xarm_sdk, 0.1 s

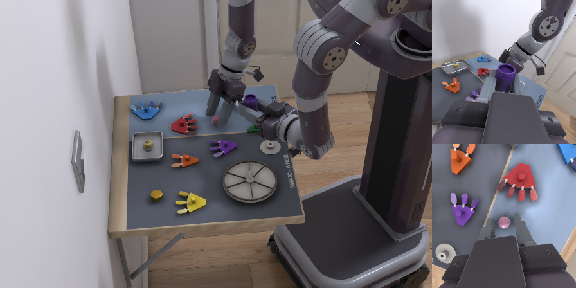R 427 -125 26, 38 6 -92, 17 -99 0, 42. L 388 -10 135, 27 -95 -14, -96 -27 0, 33. Base. Camera 990 1103 1244, -30 -65 -70, -90 44 -3
right.set_servo_cartesian([426.7, -125.3, 26.5, -180.0, -22.4, 9.6])
right.set_gripper_position(380)
left.set_servo_cartesian([388.5, -9.7, 134.6, -179.8, -82.2, -74.4])
left.set_gripper_position(300)
base.move(0.0, 0.0, 0.0)

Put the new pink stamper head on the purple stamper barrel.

right.set_servo_cartesian([426.6, -125.0, 26.6, -180.0, -22.4, 9.6])
right.set_gripper_position(19)
left.set_servo_cartesian([388.5, -9.6, 134.6, -179.1, -82.2, -75.2])
left.set_gripper_position(0)
